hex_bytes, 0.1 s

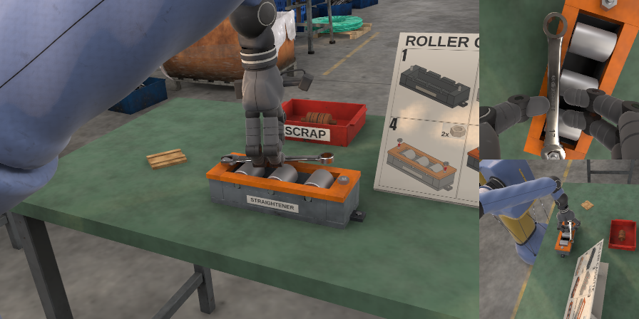R 31 374 802, 8 100 4, -26 6 -96, 16, tips 0 -24 161, 15 15 160, -15 15 160. Base. Camera 1306, -4 42 91, 100 8 0

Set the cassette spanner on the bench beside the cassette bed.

7FB8057FA7FC805822FE780080F7FF800800800800800800800800800
